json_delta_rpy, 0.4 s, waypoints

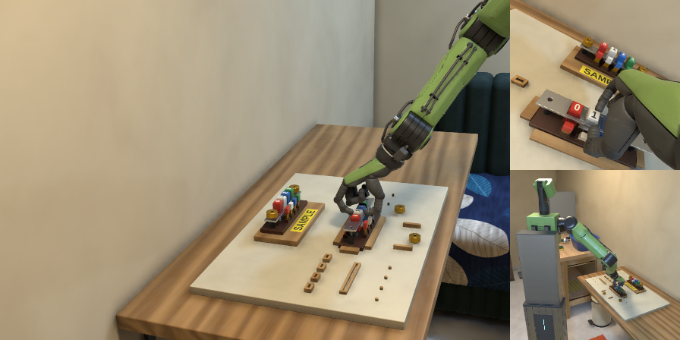R 262 -504 879, 12 10 -99, 49 -87 -2, 13, tips 16 27 107, 18 66 109, 7 45 63, -10 43 56. Base. Camera 1215 470 1491, -54 -77 -34, -81 58 -5

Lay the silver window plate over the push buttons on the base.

{"arm": {"position": {"x": -1.1, "y": -2.1, "z": 1.4}, "rotation": {"roll": -0.1, "pitch": -0.1, "yaw": 0.0}, "grip": 0.00, "thumb": {"thumb_x": 0.2, "thumb_y": 7.7, "thumb_z": -3.7}, "index": {"index_x": 0.4, "index_y": -9.1, "index_z": -4.2}, "middle": {"middle_x": 0.0, "middle_y": 0.0, "middle_z": -0.1}, "ring": {"ring_x": 0.0, "ring_y": 0.1, "ring_z": 0.0}}}
